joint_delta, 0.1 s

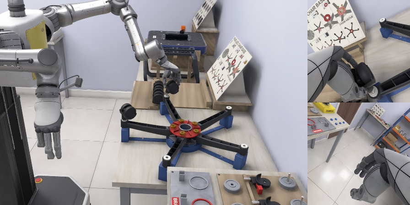R joints 102 122 -104 124 -114 90 -79, 365 -579 1093, 0 0 -100, 17 -99 0, 38, tips 14 24 134, 26 77 136, 7 78 135, -11 44 71. L joints 94 52 -118 101 51 -52 111, 730 222 948, -3 -1 -100, -94 -33 4, 29, tips 14 -21 134, 19 -83 135, 7 -49 68, -11 -46 61. Torso joints 762. Base. Camera 640 -1289 1620, 0 89 -46, 100 2 4

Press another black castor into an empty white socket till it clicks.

R502501503499502503497499t500500500r500500500 L501503490522448482545484t507460486i503538488m500501500r500500500 T497 B500500500
